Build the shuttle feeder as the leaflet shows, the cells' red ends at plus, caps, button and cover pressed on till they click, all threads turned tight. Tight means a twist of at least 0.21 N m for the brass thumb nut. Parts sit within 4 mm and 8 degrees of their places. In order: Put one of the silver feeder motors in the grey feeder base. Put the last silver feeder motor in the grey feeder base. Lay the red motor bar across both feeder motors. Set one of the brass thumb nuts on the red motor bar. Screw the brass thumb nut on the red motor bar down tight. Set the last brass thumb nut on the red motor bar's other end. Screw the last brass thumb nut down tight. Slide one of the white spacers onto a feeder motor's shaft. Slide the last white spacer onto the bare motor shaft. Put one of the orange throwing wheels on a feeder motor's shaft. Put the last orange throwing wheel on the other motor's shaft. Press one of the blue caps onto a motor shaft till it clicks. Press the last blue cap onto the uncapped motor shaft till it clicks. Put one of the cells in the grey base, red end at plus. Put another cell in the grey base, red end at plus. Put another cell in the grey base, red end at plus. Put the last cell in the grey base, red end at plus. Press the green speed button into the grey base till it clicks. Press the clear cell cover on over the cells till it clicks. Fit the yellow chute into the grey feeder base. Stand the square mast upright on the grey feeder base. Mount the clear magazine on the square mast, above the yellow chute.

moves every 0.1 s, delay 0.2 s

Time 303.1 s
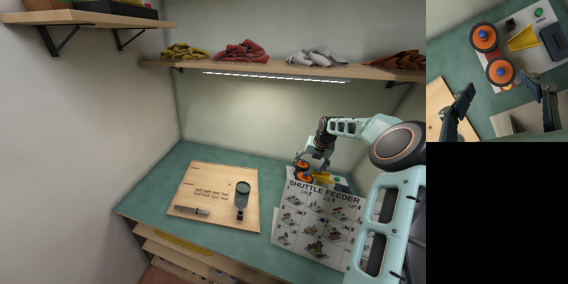C534 R617636395514596523585500448092e581540300

R446497487491514508500
R447498488491514508485
R448499489492514509500
R447500489492515510486
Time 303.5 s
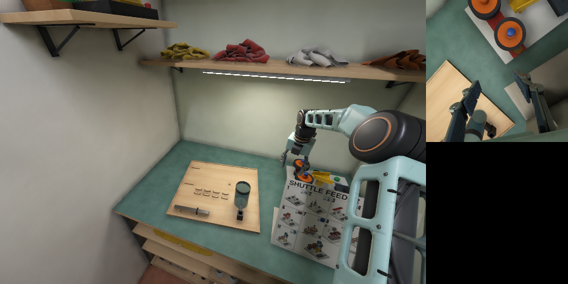C534 R593634390508599508573500431073e572536303

R449500488492515510500
R449500489493515510488
R449501489494514511500
R451501489495514511490
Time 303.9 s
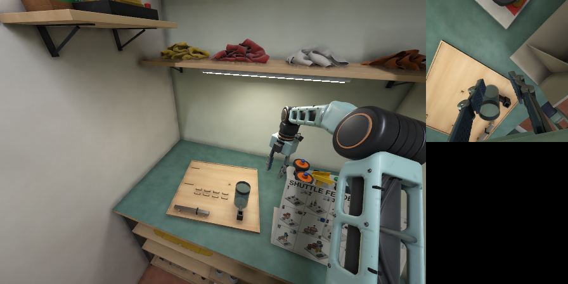C534 R571633385495600496556499417053e566536305

R451501489495514511500
R450502490496514511494
R448503489496515511500e499495496
R449504489497514511500
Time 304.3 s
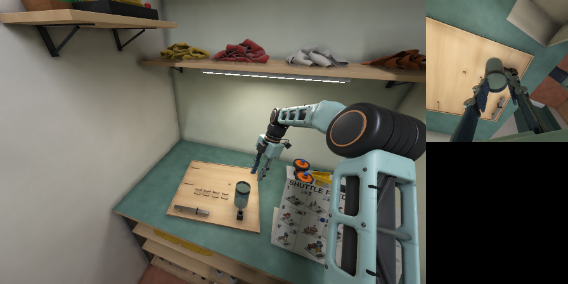C534 R549634380478597491536499407037e563534305

R449505489498514511500
R447506489499514512500
R446507489499514512500
R448509489500513511500
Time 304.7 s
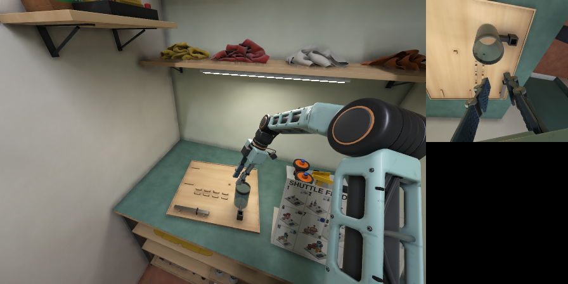C534 R526636376461592493515499401033e561531303

R448512489500512510500
R449515490501512509500
R450519490501511509500
R453524490501510508500
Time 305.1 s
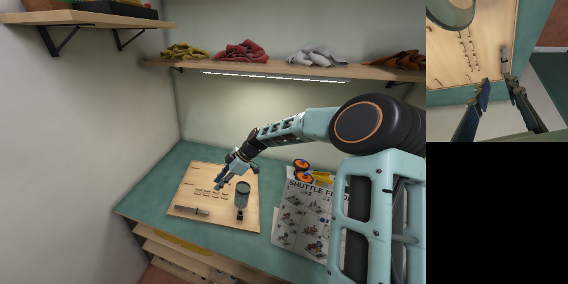C534 R505639372448585501497499400033e560529301

R458532492501507506500
R464538493501504504500
R474542495501502502500
R485541497
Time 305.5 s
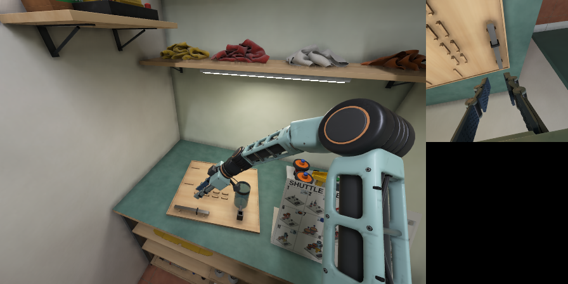C534 R484648368439579510482499402033e559534307

R493532499
R497522499
R500511500
hold
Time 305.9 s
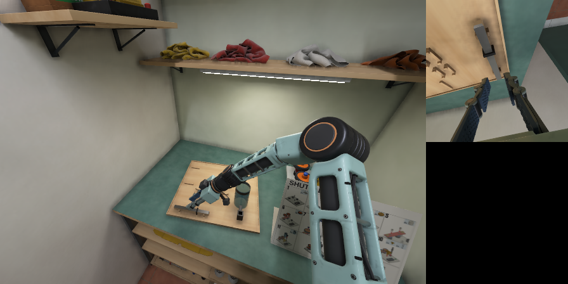C534 R474667365437577512479499402033e560547316

hold
R500500500
R500501500
R500507500
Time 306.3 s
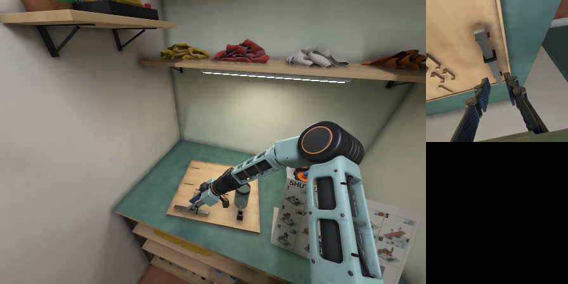C534 R474670366437577513479499402033e560550318

R500514500
R500519500
R500520500
R500516500
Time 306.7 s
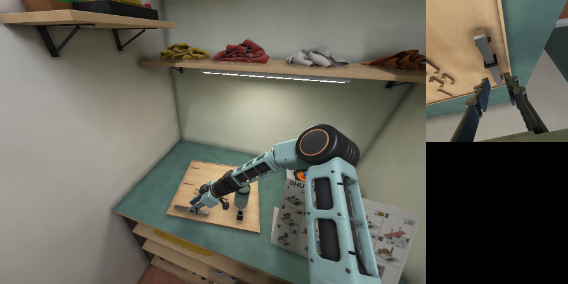C534 R473674365437577513479499402033e561552319

R500510500
hold
hold
R500500500500500500467
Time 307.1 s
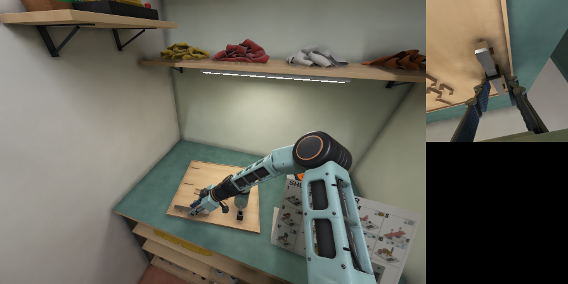C534 R473680365437577513479499402033e562558322

hold
hold
hold
hold
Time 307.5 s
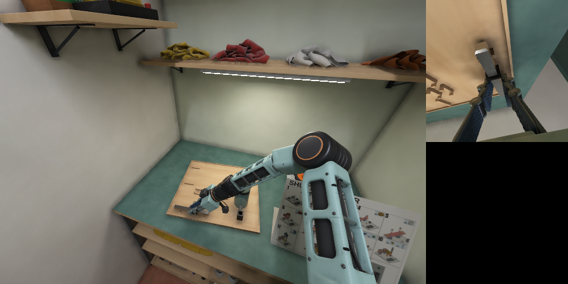C534 R473680366437577513479499402016e562558322

hold
hold
hold
R500491500
R500480500
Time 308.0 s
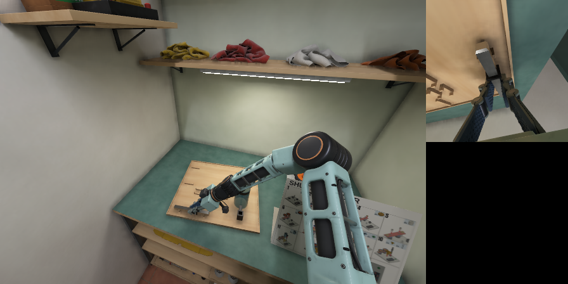C534 R473680366437577513479499402015e562558322

R502466500e498473486
R504457501
R510452503500499498500
R515450504499497497500
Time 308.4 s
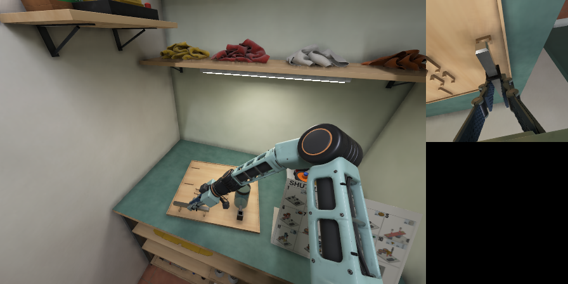C534 R474669366438577513479500402015e561551318

R522452506499494494500
R529457509499492492500
R536461511498490490500
R541467512498489489500
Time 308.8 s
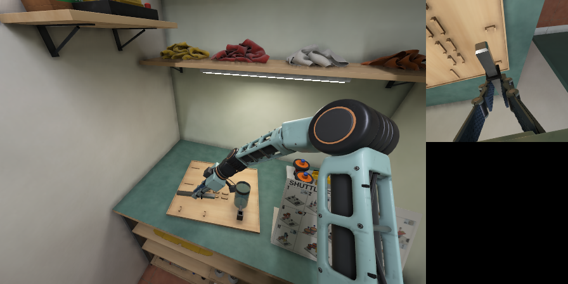C534 R480651367441580510484500401015e556534307

R545473514499489488500
R547478514500489488500
R550481515501488487500
R551485516501488486500e502504504
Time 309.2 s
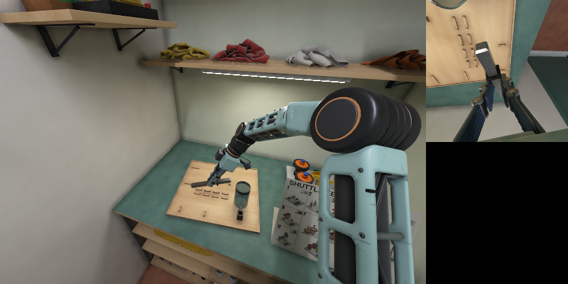C534 R500635373456590499501499400015e551527301

R549488515502488486500
R550491515503487486500
R548492515503487487500
R548494515503487487500
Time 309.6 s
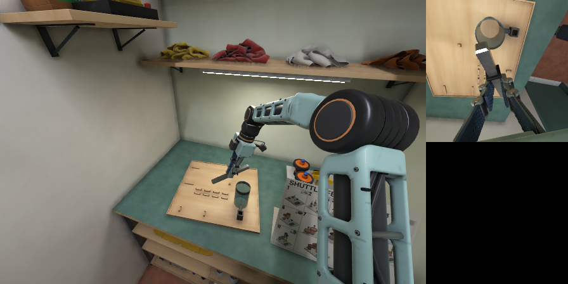C534 R522628379475597495519500402015e551527301

R548495515504488486500
R546495514506488487500
R546496514506487487500
R546497514506487487500
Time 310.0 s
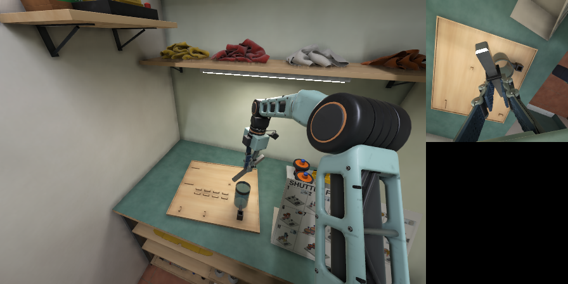C534 R543625385495600497537499407015e551529303

R546497515507488488500
R547497515508488488500
R547498514508488489500
R545498514509488489500
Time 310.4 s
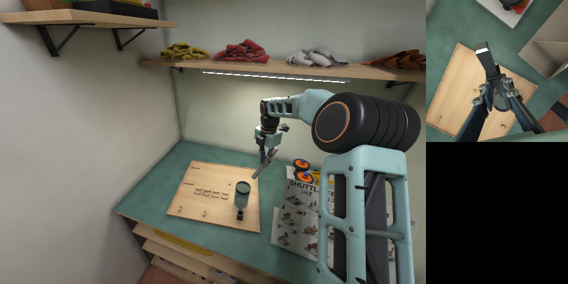C534 R563624391513599508554499416015e553529302

R546499515509487489500
R547499515510488490500
R548500515510488491500e517498492
R550500515511487491500
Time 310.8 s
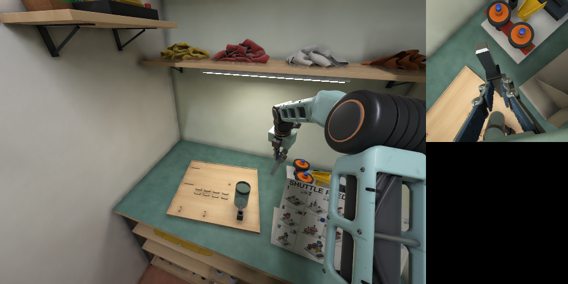C534 R583623398526594523569499428015e556527300

R551501516511487492500
R551502517511488492500
R552504517512489493500
R552505516512489494500
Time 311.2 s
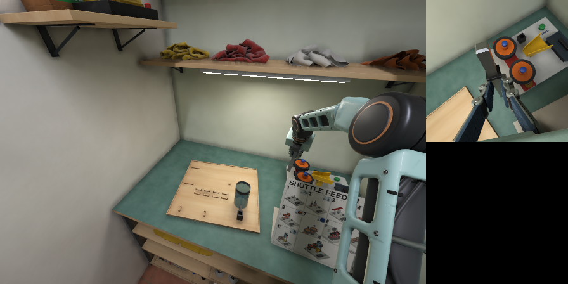C534 R602624403531586541580499440015e564527297

R551505516511489494500
R551507516510490495500
R551510516510491496500
R551512516509492497500
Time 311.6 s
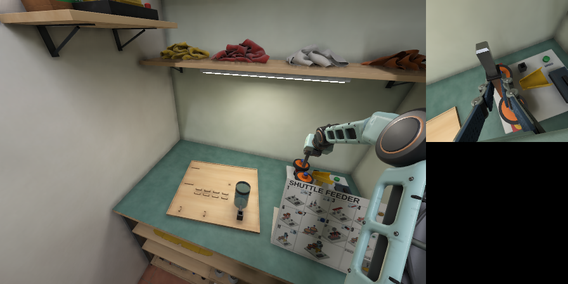C534 R625626410530575559589499455015e578533296

R549516515507494498500
R546521514505497499500
R538529511
R529534508
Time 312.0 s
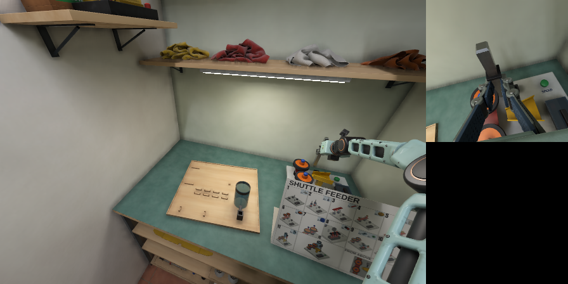C534 R649633418525566571594499467015e599550293

R516529504
R506519502
R501509501
hold
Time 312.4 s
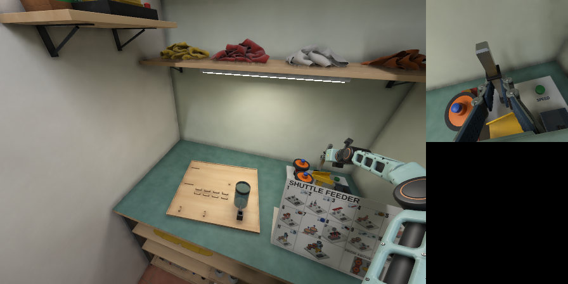C534 R659645421525565572594500467015e607569295

hold
hold
R499503500
R498507500
R499509500
